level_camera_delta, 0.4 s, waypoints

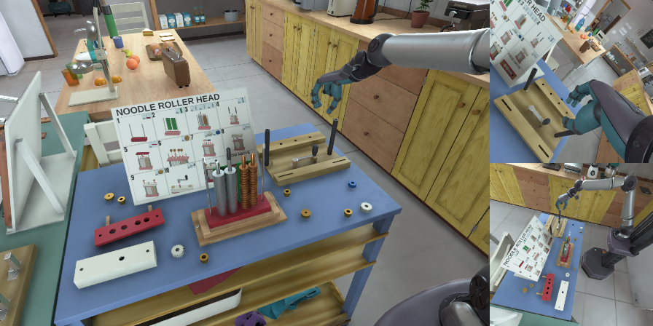R 231 414 808, -7 99 8, -64 -10 76, 28, tips 15 25 124, 24 69 125, 6 68 125, -10 40 66, -22 39 59. Base. Camera 645, -2 61 79, 100 3 0

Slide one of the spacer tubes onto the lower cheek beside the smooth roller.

R562546554500492500501t500500500i500500500m500500500r500500500l500500500 B500501500
